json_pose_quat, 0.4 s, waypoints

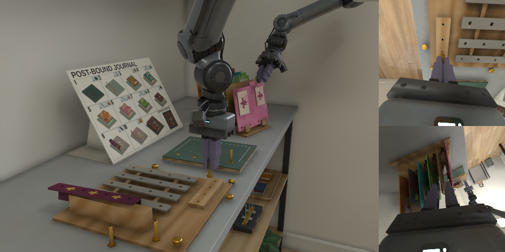R 382 -376 998, 12 77 -63, -93 32 21, 19. L 345 297 900, 0 1 -100, 99 -15 0, 6. Base. Camera 87 997 1220, 39 -87 -29, -91 -41 -1
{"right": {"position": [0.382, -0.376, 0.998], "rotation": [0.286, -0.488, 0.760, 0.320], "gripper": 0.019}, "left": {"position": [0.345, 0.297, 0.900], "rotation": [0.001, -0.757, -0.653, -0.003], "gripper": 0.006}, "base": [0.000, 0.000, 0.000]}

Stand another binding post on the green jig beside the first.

{"right": {"rotation": [0.286, -0.488, 0.760, 0.319]}, "left": {"position": [0.382, 0.170, 0.907], "rotation": [0.001, -0.763, -0.646, -0.003], "gripper": 0.000}}
